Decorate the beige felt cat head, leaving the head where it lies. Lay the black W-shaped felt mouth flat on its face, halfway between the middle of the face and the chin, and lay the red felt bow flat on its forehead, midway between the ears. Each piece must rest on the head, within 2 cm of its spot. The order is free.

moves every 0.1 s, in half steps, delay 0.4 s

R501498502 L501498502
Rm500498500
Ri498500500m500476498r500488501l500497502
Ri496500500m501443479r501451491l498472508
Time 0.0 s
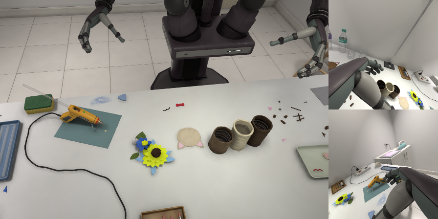C550 R450634440542560432418493444114t515476637i521609641m504609641r487610636l472611618e495548543 L600610402420551467458492590114t515524637i521391641m504391641r487390636l472389618e638548528

Ri495500500m502434452r502429464l501433494
Ri496500500m502456447r504441438l505425459
Rm502483464r502472452l506455439
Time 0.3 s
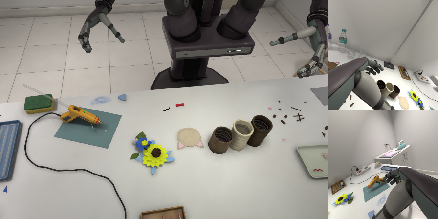C550 R450634440542560432418493443114t515476637i521609641m504609641r487610636l472611618e495548543 L600610402420551467458492590114t515524637i521391641m504391641r487390636l472389618e638548528

hold
Rm500499495r501499492l502501484
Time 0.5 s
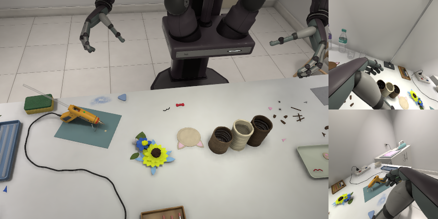C550 R450634440542560432418493443104t515476637i519609641m504580636r488590636l471602622e495548543 L600610402420551467458492590114t515524637i521391641m504391641r487390636l472389618e638548528

Rt500501500i500499500r500501493l501502495
R511494488497506499500t500511502i500488500l501501497
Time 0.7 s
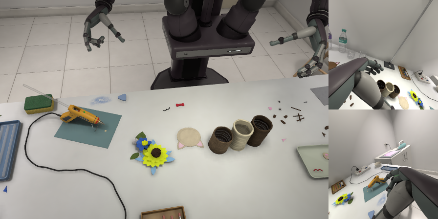C550 R450634440542560432418493443083t515475637i516609641m506538595r490537599l473542610e495548543 L600610402420551467458492590114t515524637i521391641m504391641r487390636l472389618e638548528

R525486467494514495500t500514502i500488500r500501498
R542482447495524491500t500515502i500488500
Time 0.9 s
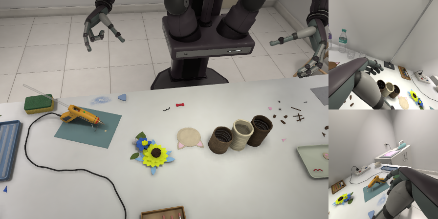C550 R450634440542560432418493443082t515475637i515609641m507535582r491531577l476530568e495548543 L600610402420551467458492590114t515524637i521391641m504391641r487390636l472389618e638548528

R554486439500532487500i500488500
R562498443511534482500i500488499
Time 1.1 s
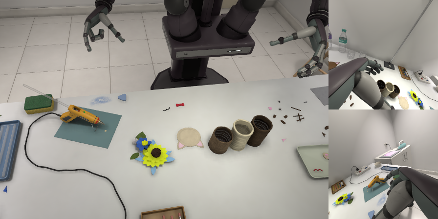C550 R450634440542560432418493443082t515475637i515609641m506535580r491531572l478530565e495548543 L600610402420551467458492590114t515524637i521391641m504391641r487390636l472389618e638548528

R565510452518532478500i500488494
R558516463523526478500t500504498i500488486
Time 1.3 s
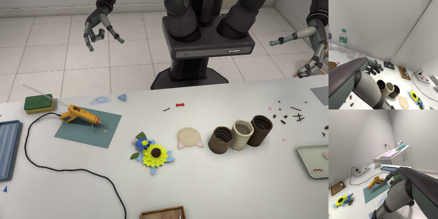C550 R451633438540559430416493446069t515483639i515599641m506535580r491532570l478531563e496548544 L600610402420551467458492590114t515524637i521391641m504391641r487390636l472389618e638548528

R549516474524520482500t500508496i500488484
R542516480522516485500t500511490i500489489
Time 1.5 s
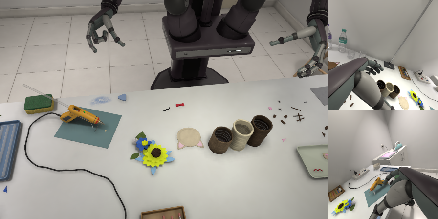C550 R455632432536557426412495453057t515492642i515593641m506535580r491532570l478531563e496548546 L600610402420551467458492590114t515524637i521391641m504391641r487390636l472389618e638548528

R541512483524514484500t499511485i500489496e451516497
R546506481530514482500t500511485i501489499
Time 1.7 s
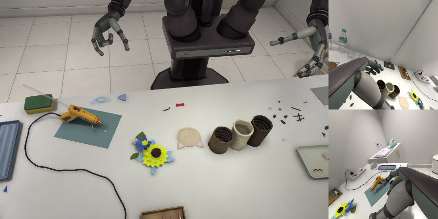C550 R460632428532558425407503462051t515493640i515584639m506535580r491532570l478531563e496548546 L600610402420551467458492590114t515524637i521391641m504391641r487390636l472389618e638548528

R555500481534512481500t500512491i501495500
R559496481538512482500t500510497i500497500
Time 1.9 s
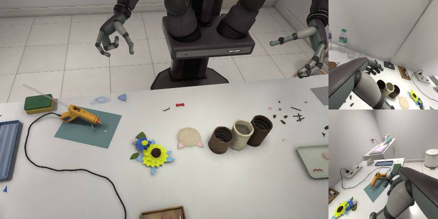C550 R465634425531561427406511469042t515498639i515575627m506535580r491532570l478531563e493549546 L600610402420551467458492590114t515524637i521391641m504391641r487390636l472389618e638548528

R561504481540512481500t500505499i500498499
R561518481541512483500t500505499i501491497m500500497r500501498l500501498
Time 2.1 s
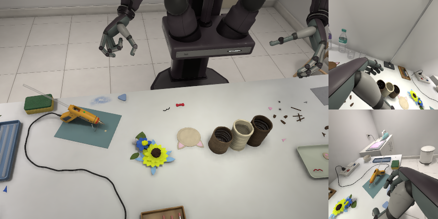C550 R468636424531564430405517474031t515506630i515568623m506535580r491532570l478531563e489550546 L600610402420551467458492590114t515524637i521391641m504391641r487390636l472389618e638548528

R559532479542514487500t500501500i500499500m500501500r499500500l500501500
R559542479541514489500t501503500m500500501r500500501l500500501
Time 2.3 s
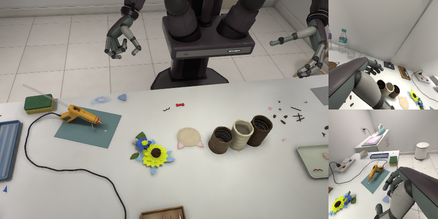C550 R472636422532569435405525480021t515513622i516563623m506535580r491532570l478531563e486551545 L600610402420551467458492590114t515524637i521391641m504391641r487390636l472389618e638548528

R557546476542514493500t500504499i500498499m500500501r500499500l500499500
R557546474541516496500t501511497i502489495m500500496r500500496l500500497
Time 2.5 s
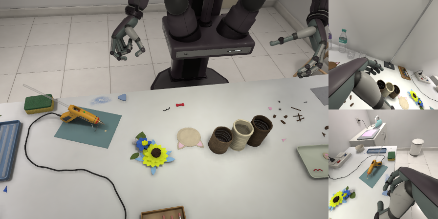C550 R477636421533574442406532487015t515518622i516562623m506535580r491532570l478531563e484551540 L600610402420551467458492590114t515524637i521391641m504391641r487390636l472389618e638548528

R556546470540516500500t500501501i500501501m500500501r501500500l500499500
R553546469539518504500i499505502m500500502r500500502l500500501
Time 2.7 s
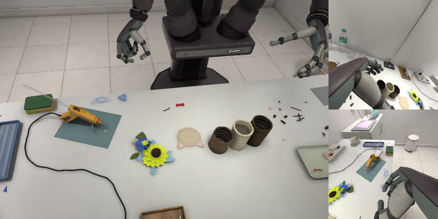C550 R482639419535579450407537495011t515520621i516558621m506535578r491533569l478532562e484550533 L600610402420551467458492590114t515524637i521391641m504391641r487390636l472389618e638548528

R552546465538520509500t500495502
R551546461538522513500
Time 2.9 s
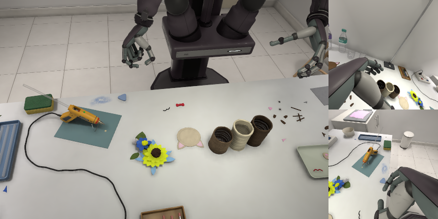C550 R487643418535584459408540503010t516522621i516560622m506535580r491532570l478532563e485550524 L600610402420551467458492590114t515524637i521391641m504391641r487390636l472389618e638548528

R548546460535522518500
R548544458530522522500
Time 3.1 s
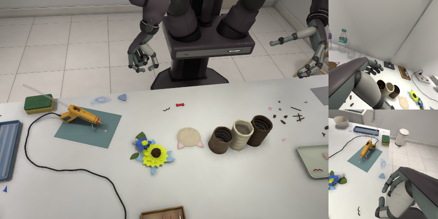C550 R492648416534588467409539513002t516528620i517554620m506535577r491532568l478532561e487550514 L600610402420551467458492590114t515524637i521391641m504391641r487390636l472389618e638548528

R546542458527524525500e555554380
R542538460521524527500
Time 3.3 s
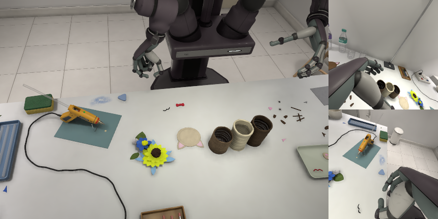C550 R496652413530592476409536522009t516524622i516561623m506535580r491532570l478531562e490551503 L600610402420551467458492590114t515524637i521391641m504391641r487390636l472389618e638548528

R537534463517522528500
R530530470512518526500
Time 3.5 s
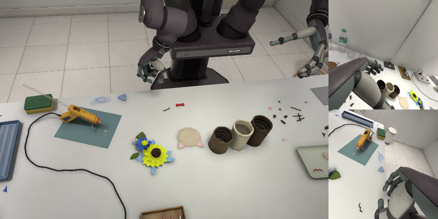C550 R499656410525596485410529532010t516523622i516561623m506535580r491532570l478531562e493554491 L600610402420551467458492590114t515524637i521391641m504391641r487390636l472389618e638548528

R523522478509512520500
hold
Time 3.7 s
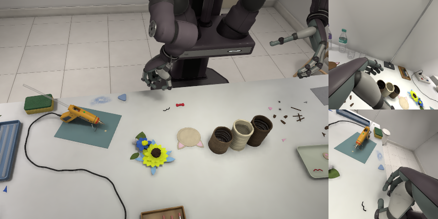C550 R503660407517598491410519540010t516523622i516561623m506535580r491532571l478531562e498558481 L600610402420551467458492590114t515524637i521391641m504391641r487390636l472389618e638548528

hold
hold
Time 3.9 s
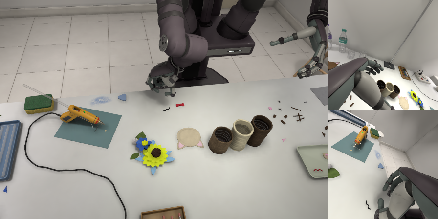C550 R506663403509600496412509547010t516523622i516561623m506535580r491532571l478531562e503563472 L600610402420551467458492590114t515524637i521391641m504391641r487390636l472389618e638548528

hold
hold
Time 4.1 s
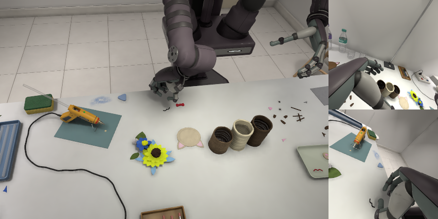C550 R508666401502600499414502551010t516523622i516561623m506535580r491532571l478531562e507567466 L600610402420551467458492590114t515524637i521391641m504391641r487390636l472389618e638548528

hold
hold
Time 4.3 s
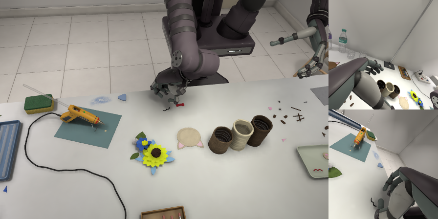C550 R508666401500600500414500552010t516523622i516561623m506535580r491532571l478531562e508568465 L600610402420551467458492590114t515524637i521391641m504391641r487390636l472389618e638548528

R499496503
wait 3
R506520498
R512540492501500502500
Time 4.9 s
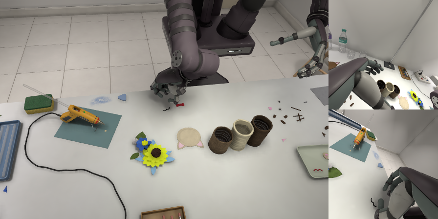C550 R508666401500600500414500551010t516523622i516561623m506535580r491532571l478531562e508568465 L600610402420551467458492590114t515524637i521391641m504391641r487390636l472389618e638548528

R515558489
R515556489501500504500
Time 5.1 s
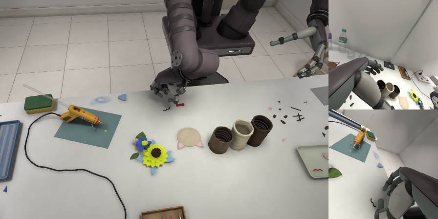C550 R508666401500600500414500551010t516523622i516561623m506535580r491532571l478531562e508568465 L600610402420551467458492590114t515524637i521391641m504391641r487390636l472389618e638548528

R509540495
hold
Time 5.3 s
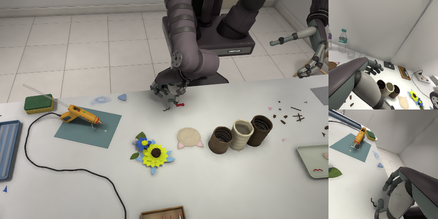C550 R508667400500600500414500551010t516523622i516561623m506535580r491532571l478531562e508568465 L600610402420551467458492590114t515524637i521391641m504391641r487390636l472389618e638548528

hold
hold
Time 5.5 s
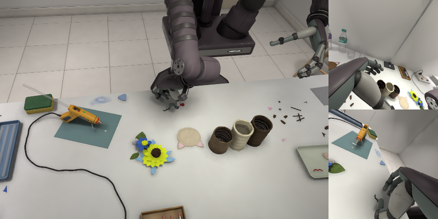C550 R510673399499600501414499551010t516523622i516561623m506535580r491532571l478531562e510571462 L600610402420551467458492590114t515524637i521391641m504391641r487390636l472389618e638548528

hold
R501500502
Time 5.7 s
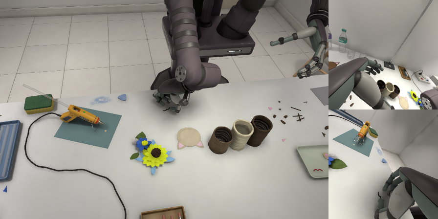C550 R510676399498600501414498551010t516523622i516561623m506535580r491532571l478531562e511573459 L600610402420551467458492590114t515524637i521391641m504391641r487390636l472389618e638548528

R499502504500498500500
R498506507
R497508509500496500500
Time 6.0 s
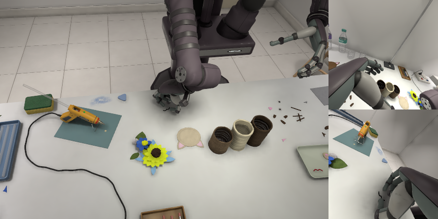C550 R510676399498600501414498551010t516523622i516561623m506535580r491532571l478531562e511574459 L600610402420551467458492590114t515524637i521391641m504391641r487390636l472389618e638548528

R497508509500496500500
R498510507
R499512503
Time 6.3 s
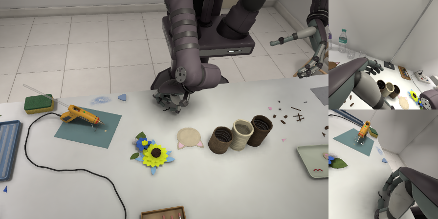C550 R511677399498600501414498551010t516523622i516561623m506535580r491532571l478531562e511574459 L600610402420551467458492590114t515524637i521391641m504391641r487390636l472389618e638548528

R501514502
R501514502
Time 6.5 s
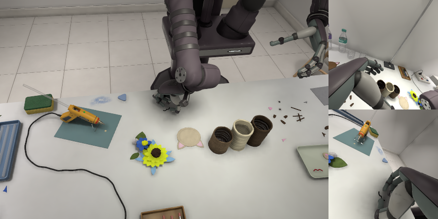C550 R510677399498600501414498550010t516523622i516561623m506535580r491532571l478531562e511574459 L600610402420551467458492590114t515524637i521391641m504391641r487390636l472389618e638548528

R501512502
R501512502
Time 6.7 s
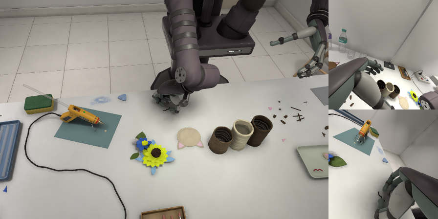C550 R510678400498600501413498549010t516523622i516561623m506535580r491532571l478531562e511574459 L600610402420551467458492590114t515524637i521391641m504391641r487390636l472389618e638548528

R500512500
R499498503
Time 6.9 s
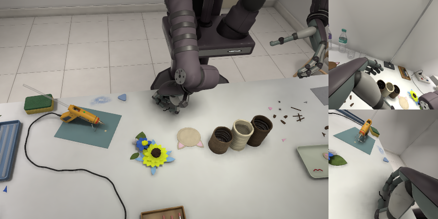C550 R510680400498600501413498549010t516523622i516561623m506535580r491532571l478531562e511574459 L600610402420551467458492590114t515524637i521391641m504391641r487390636l472389618e638548528

R499496503
Ri500500501
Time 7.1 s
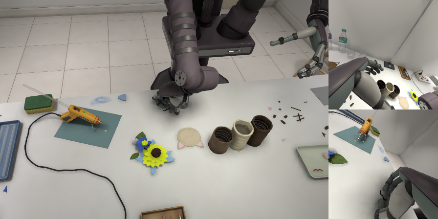C550 R510681400498600501413498549010t516523622i516561623m506535580r491532571l478531562e511575458 L600610402420551467458492590114t515524637i521391641m504391641r487390636l472389618e638548528

hold
hold
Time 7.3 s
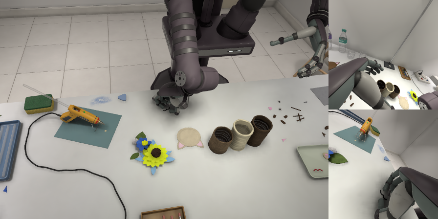C550 R510681400498600501413498549009t516523621i516561622m506535580r491532571l478531562e511575458 L600610402420551467458492590114t515524637i521391641m504391641r487390636l472389618e638548528

hold
Rt500505500i500495500
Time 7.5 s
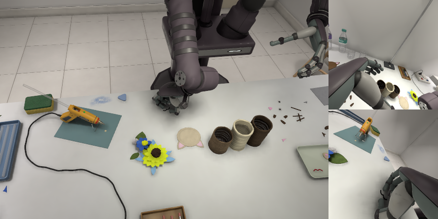C550 R510681400498600501413498549010t516523621i516561622m506535580r491532571l478531562e511575458 L600610402420551467458492590114t515524637i521391641m504391641r487390636l472389618e638548528

R500500500
Ri501495500
R500502500i501494500
hold
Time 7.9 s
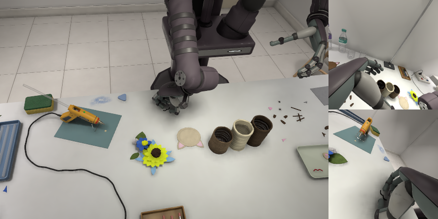C550 R510681400498600501413498549010t516523622i516561623m506535580r491532571l478531562e511575458 L600610402420551467458492590114t515524637i521391641m504391641r487390636l472389618e638548528

R501504502t500502500i500495500
Rt501503500i500495500
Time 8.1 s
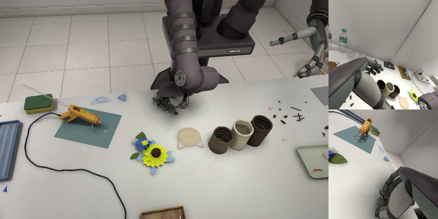C550 R510681400498600501413498549004t516527622i516558623m507534580r491532571l478531562e511575458 L600610402420551467458492590114t515524637i521391641m504391641r487390636l472389618e638548528

R501502502t501503500i500495500
Rt501503500i501495500
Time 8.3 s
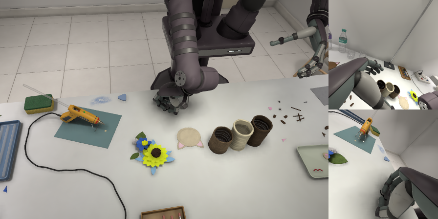C550 R510681400498600501413498549001t516528622i517554623m507534580r491532571l478531562e511575458 L600610402420551467458492590114t515524637i521391641m504391641r487390636l472389618e638548528

Rt500503500
Rt500503500
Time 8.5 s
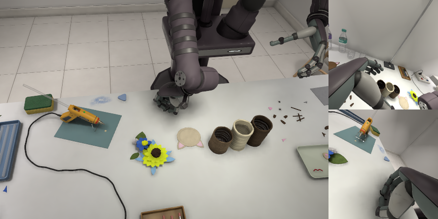C550 R510681400498600501413498549000t516529621i517552623m507534580r491532571l478531562e511575458 L600610402420551467458492590114t515524637i521391641m504391641r487390636l472389618e638548528

Rt501503501
Rt500499500r500500499
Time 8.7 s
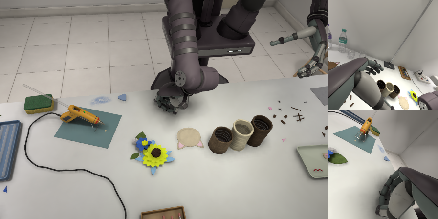C550 R510681400498600501413498549000t517531621i517549623m507534579r491532571l478531562e511575458 L600610402420551467458492590114t515524637i521391641m504391641r487390636l472389618e638548528

R499500503t500502499i500497498m500501497r500501497l500501498
Ri500496498m500500496r500500496l500500497
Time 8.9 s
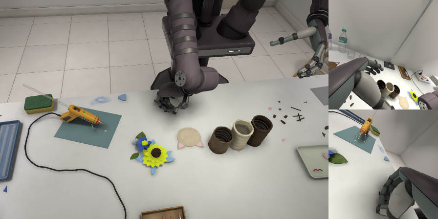C550 R510681400498600501413498549000t517532621i518547622m507534580r491532571l478531562e511575458 L600610402420551467458492590114t515524637i521391641m504391641r487390636l472389618e638548528

Rt500503499m500500496r500500496l500500497
R501500502m500500496r500501496l500501497
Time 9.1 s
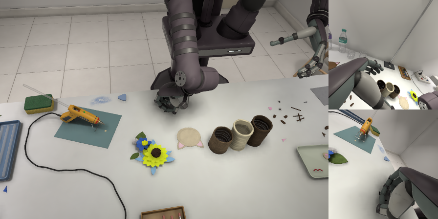C550 R510681400498600501413498549000t517533622i518547623m507534580r491532570l478531562e511575458 L600610402420551467458492590114t515524637i521391641m504391641r487390636l472389618e638548528

Rm500500496r500501496l500501497
Rm500500496r500501497l500501497
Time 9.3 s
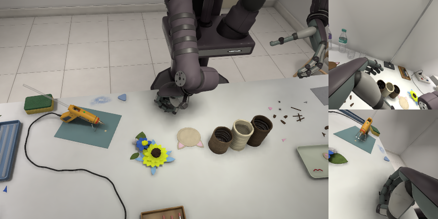C550 R510681400498600501413498549000t517533621i518547622m507535578r491533568l478532561e511575458 L600610402420551467458492590114t515524637i521391641m504391641r487390636l472389618e638548528

Rm500500496r500501497l500501497
R501498502
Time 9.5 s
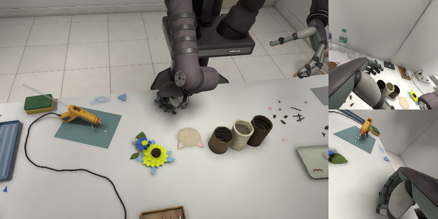C550 R510681400498600501413498549000t517532621i518546622m507535575r491532566l478532559e511575458 L600610402420551467458492590114t515524637i521391641m504391641r487390636l472389618e638548528

R501492502m500501498r500501498l500501498
R501482502
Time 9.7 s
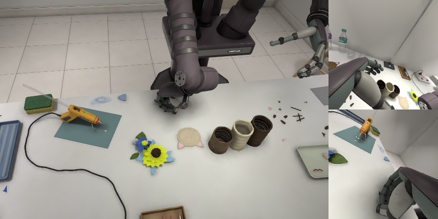C550 R510681400498600501413498549000t517532621i518546622m507535573r491533563l478533557e511575458 L600610402420551467458492590114t515524637i521391641m504391641r487390636l472389618e638548528

R501468502t501504498i501496498m500502498r500501499
R501460502
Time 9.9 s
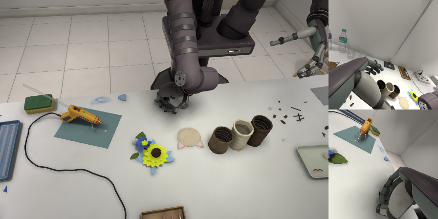C550 R510681400498600501413498549000t517532621i518546622m507535570r491534561l478534555e511575458 L600610402420551467458492590114t515524637i521391641m504391641r487390636l472389618e638548528

R500466500
hold
